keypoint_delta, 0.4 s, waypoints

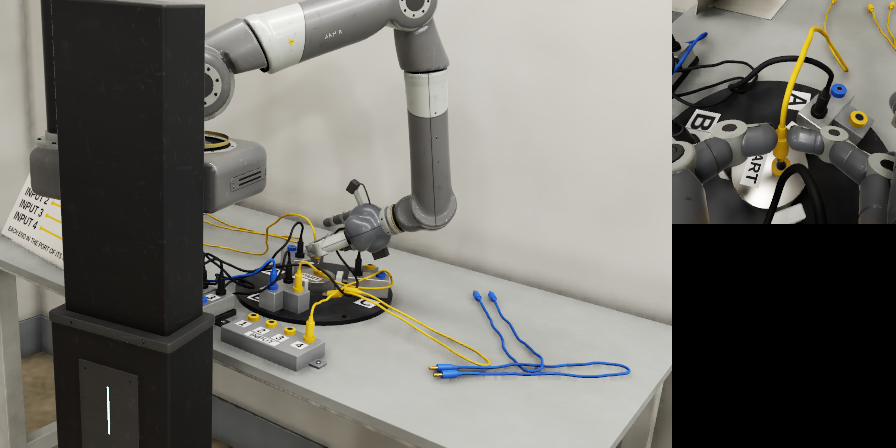R -12 537 1571, -80 47 39, 44 0 90, 6, tips 0 -17 157, 30 98 176, 0 12 160, -30 108 171. Base. Camera 636, 2 30 96, 100 -6 0

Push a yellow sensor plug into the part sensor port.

R501503501507509504502509492t500507497i500499500m500487493r500495503 B500500500
